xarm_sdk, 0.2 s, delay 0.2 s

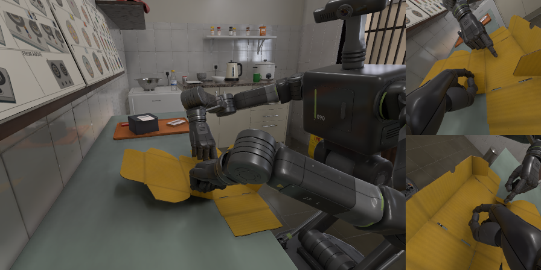R 528 -82 838, 0 -12 -99, 0 99 -12, 0, tips 33 78 94, 28 110 121, 5 40 64, -10 38 59, -22 38 55. L 587 128 850, 5 -21 -98, -23 95 -22, 0, tips 33 -78 94, 29 -110 121, 5 -41 64, -10 -38 59, -22 -38 54. Base. Camera 745 562 1169, -29 -90 -33, -95 31 -1
right.set_servo_cartesian([528.2, -81.9, 837.6, -173.2, 0.0, 179.9])
right.set_gripper_position(0)
right.move_thumb(33.0, 78.0, 94.5)
right.move_index(28.5, 110.2, 121.2)
right.move_middle(5.1, 39.8, 63.8)
right.move_ring(-10.1, 37.9, 58.9)
right.move_little(-22.1, 37.8, 54.9)
left.set_servo_cartesian([586.7, 127.9, 849.9, -167.4, -0.1, -166.3])
left.set_gripper_position(0)
left.move_thumb(32.7, -78.2, 94.1)
left.move_index(29.2, -110.1, 121.0)
left.move_middle(5.4, -40.6, 63.7)
left.move_ring(-10.0, -38.0, 58.7)
left.move_little(-22.2, -38.0, 54.2)
base.move(0.0, 0.0, 0.0)

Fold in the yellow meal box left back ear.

right.set_servo_cartesian([528.4, -83.0, 833.7, -172.3, 0.0, 179.9])
right.move_thumb(32.5, 78.3, 94.5)
right.move_index(28.1, 106.6, 122.3)
right.move_middle(5.1, 39.8, 63.7)
right.move_ring(-10.1, 37.9, 58.8)
right.move_little(-21.4, 37.4, 55.2)
left.set_servo_cartesian([588.1, 128.4, 860.9, -169.8, 0.2, -166.0])
left.move_thumb(32.9, -78.0, 94.9)
left.move_index(28.7, -110.1, 121.6)
left.move_middle(5.4, -40.7, 64.0)
left.move_ring(-10.2, -37.5, 59.1)
left.move_little(-21.9, -37.9, 54.6)
base.move(0.1, 0.0, 0.0)
